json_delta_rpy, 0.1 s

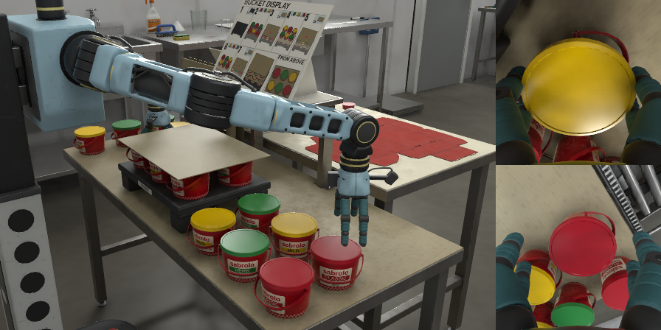R 458 -586 136, 0 0 -100, -62 -79 0, 112, tips 19 -66 131, 19 66 131, -19 66 131, -19 -66 131. L 436 289 68, 0 -1 -100, -71 71 0, 107, tips 19 62 132, 19 -62 132, -19 -62 132, -19 63 132. Base. Camera -302 -1279 675, 54 76 -37, 81 -58 -1

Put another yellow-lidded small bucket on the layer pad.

{"left": {"position": {"x": -0.2, "y": 0.2, "z": 7.7}, "rotation": {"roll": 0.0, "pitch": 0.0, "yaw": 0.1}, "grip": 0.81}}
